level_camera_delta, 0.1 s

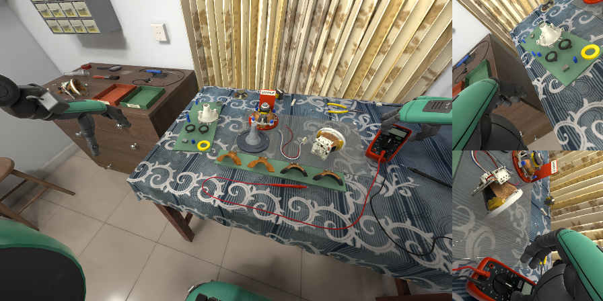R 462 346 354, 31 90 30, -69 0 72, 40, tips 15 20 124, 24 74 125, 6 74 125, -10 40 66, -21 39 60. L -335 298 344, 0 100 0, -30 0 -95, 96, tips 15 12 123, 21 -106 124, 4 -106 125, -13 -107 122, -28 -104 102. Base. Head 18 36. Camera 469, -5 74 68, 100 7 0

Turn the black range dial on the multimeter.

R501506502500500500497t500503500i500498500m500498500r500500501l501500500 L500500500 B500500500
